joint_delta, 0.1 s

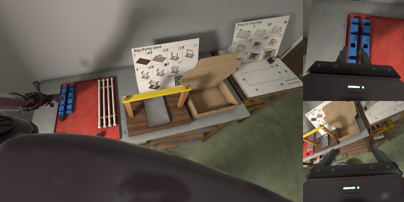R joints 71 132 -88 110 -34 44 -105, 319 -524 405, 65 42 -64, 33 -91 -26, 110. L joints 46 78 -118 61 11 2 -57, 360 703 74, 51 26 -82, 47 -88 0, 36. Torso joints 911. Base. Head 17 60. Camera 115 20 805, 47 15 -87, 30 -96 0

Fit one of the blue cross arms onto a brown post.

R500499500500500499500500 L484471502462505504518500 B500500500 E500500
